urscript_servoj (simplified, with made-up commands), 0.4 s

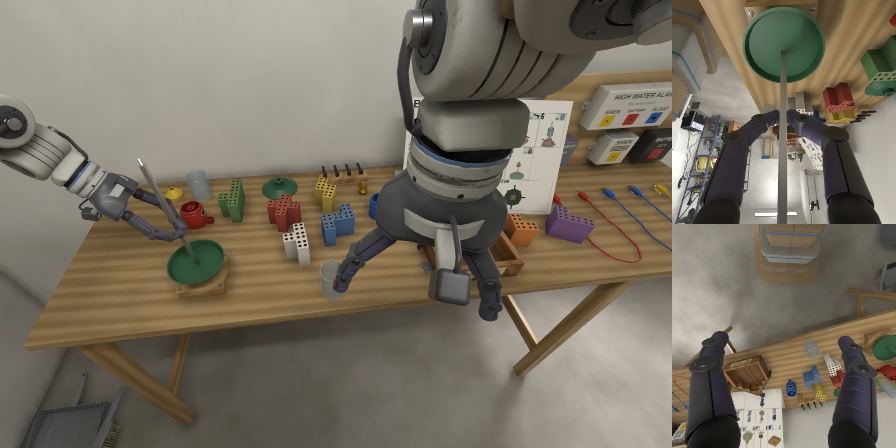R joints 136 -4 -98 99 -69 43 108, 283 -17 339, 0 0 -100, 0 100 0, 126, tips 0 -74 146, 0 74 147. L joints 93 64 -102 69 -62 38 -58, 447 414 171, 21 -58 -79, 94 34 0, 1, tips 0 9 145, 0 -9 146. Torso joints 562. Base. Head 13 45. Camera 97 21 614, 69 15 -71, 22 -98 0
right: servoj([2.3755, -0.0685, -1.7057, 1.7349, -1.2129, 0.7460, 1.8884])
right: rq_move(0)
right: set_thumb([0.000, -0.074, 0.146])
right: set_index([0.000, 0.074, 0.147])
left: servoj([1.6175, 1.1250, -1.7759, 1.2114, -1.0774, 0.6553, -1.0090])
left: rq_move(252)
left: set_thumb([0.000, 0.009, 0.145])
left: set_index([0.000, -0.009, 0.146])
set_torso([0.562])
set_base([0.000, 0.000, 0.0000])
set_head([0.2191, 0.7838])

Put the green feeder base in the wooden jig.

left: servoj([1.6162, 1.1212, -1.7736, 1.2120, -1.0756, 0.6531, -1.0041])
left: rq_move(255)
left: set_thumb([0.000, -0.013, 0.133])
left: set_index([0.000, 0.023, 0.125])
